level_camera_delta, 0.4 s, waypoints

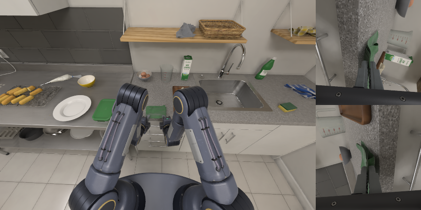R 41 666 482, -17 35 92, -2 93 -36, 3. L -67 667 485, 31 34 89, 1 -93 36, 3. Base. Head 3 48. Camera 694, 0 74 67, 100 0 0

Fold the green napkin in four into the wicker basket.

R502456522485500501498 L503454524484500501498 B500500500
